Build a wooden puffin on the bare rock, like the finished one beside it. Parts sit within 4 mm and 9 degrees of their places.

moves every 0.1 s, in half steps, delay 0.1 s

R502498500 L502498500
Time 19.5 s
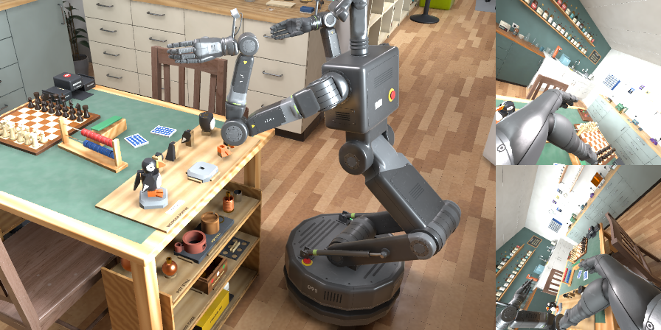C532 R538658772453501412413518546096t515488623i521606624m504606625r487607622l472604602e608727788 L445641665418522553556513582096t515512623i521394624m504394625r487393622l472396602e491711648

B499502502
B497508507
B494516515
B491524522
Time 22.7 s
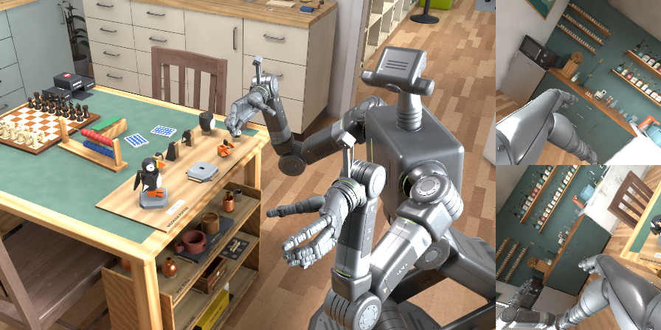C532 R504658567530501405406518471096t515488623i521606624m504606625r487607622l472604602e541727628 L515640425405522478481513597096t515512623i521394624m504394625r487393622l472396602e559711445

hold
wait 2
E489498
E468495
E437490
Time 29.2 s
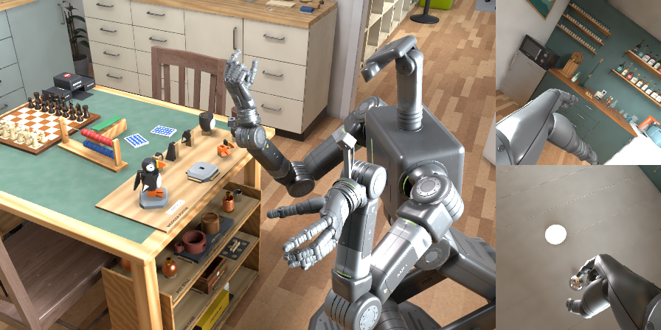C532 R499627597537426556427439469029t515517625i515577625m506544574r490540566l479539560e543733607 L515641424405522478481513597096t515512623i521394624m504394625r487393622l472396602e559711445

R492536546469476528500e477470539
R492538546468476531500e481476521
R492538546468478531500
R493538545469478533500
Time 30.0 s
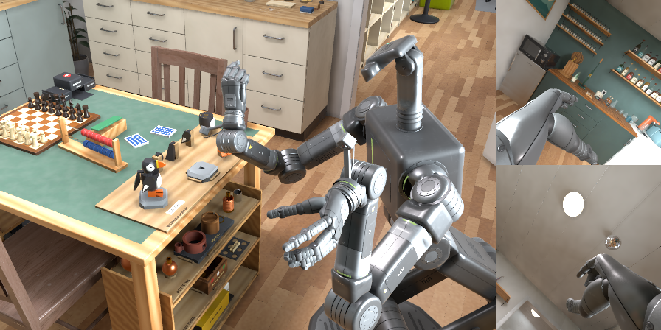C532 R494646616534475591470406485029t515517625i515577625m506544574r490540566l479539560e536726614 L515641424405522478481513597096t515512623i521394624m504394625r487393622l472396602e559711445

R494548542472482536500
R493550540473482537500
R494552542473484537500
R494554542473484537500e506510481
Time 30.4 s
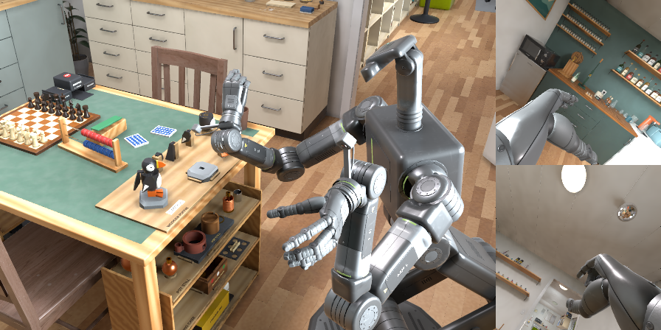C532 R492657625525501597496400502029t515517625i515577625m506544574r490540566l479539560e535725614 L515641424405522478481513597096t515512623i521394624m504394625r487393622l472396602e559711445

R495554541473486537500
R494556539474488539500
R496558538473488540500
R497560540473488540500
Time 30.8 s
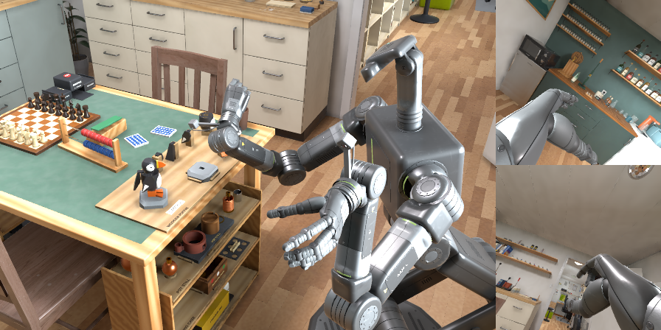C532 R490669633511524596522405521029t515517625i515577625m506544574r490540566l479539560e537727611 L515641424405522478481513597096t515512623i521394624m504394625r487393622l472396602e559711445

R497560540473490540500
R496562538473492540500
R496566535473494540500e516518471
R495566534473496540500e518520467
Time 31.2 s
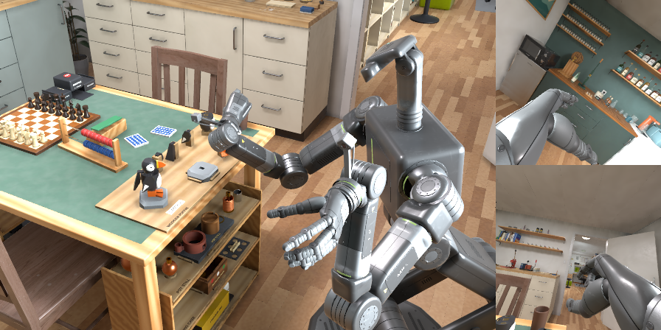C532 R488683641494543590545421541029t515517625i515577625m506544574r490540566l479539560e539729610 L515640424405522478481513597096t515512623i521394624m504394625r487393622l472396602e559711445

R497568532473498540500e517518475
R497570532474498542500
R497572530474498542500
R496576528474500542500
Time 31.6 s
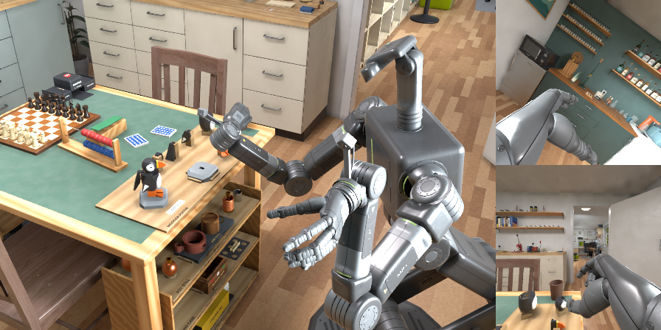C532 R486698647478555580564446555029t515517625i515577625m506544574r490540566l479539560e543733605 L515641424405522478481513597096t515512623i521394624m504394625r487393622l472396602e559711445

R495578524475502541500
R496578518475504541500
R497574512479504538500
R499562508483504535500
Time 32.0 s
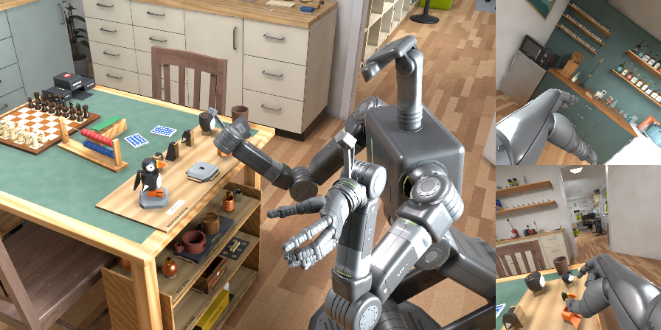C532 R484715651461560570576477561029t515517625i515577625m506544574r490540566l479539560e548738602 L515640424405522478481513597096t515512623i521394624m504394625r487393622l472396602e559711445

R501538504490502520500
R501512502496500508500
hold
hold
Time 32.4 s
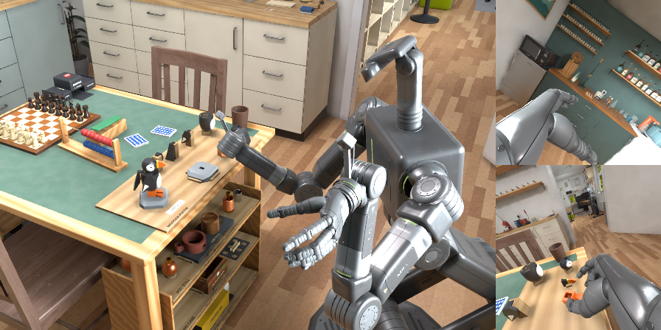C532 R484724652453558566579495561029t515517625i515577625m506544574r490540566l479539560e552740600 L515640424405522478481513597096t515512623i521394624m504394625r487393622l472396602e559711445

hold
hold
R502496503
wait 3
R501508502498500507500
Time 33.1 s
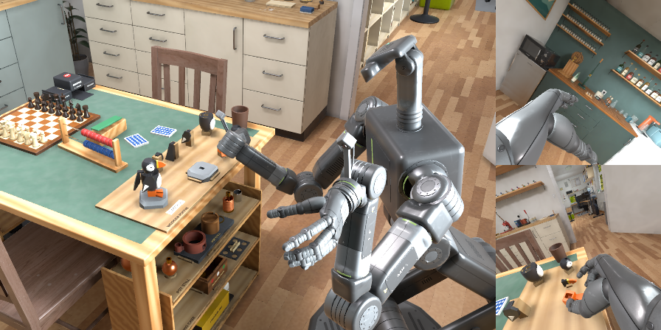C532 R484723652453558566579495561029t515517625i515577625m506544574r490540566l479539560e552740600 L515641424405522478481513597096t515512623i521394624m504394625r487393622l472396602e559711445

R501518502496502511500
R501516502496502508500
R501506502
hold
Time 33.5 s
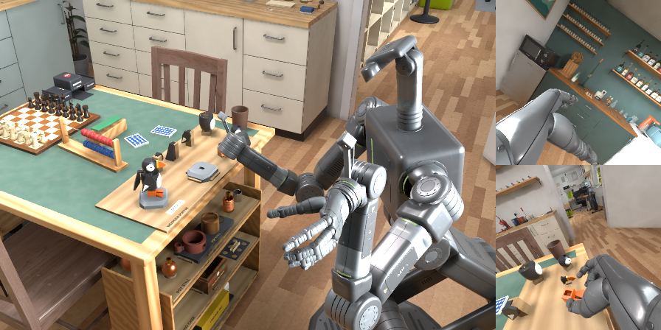C532 R483726652450557565580500561029t515517625i515577625m506544574r490540566l479539560e553741599 L515641424405522478481513597096t515512623i521394624m504394625r487393622l472396602e559711445

hold
hold
R496512511500498500500
R490528520500496500500
R485536526
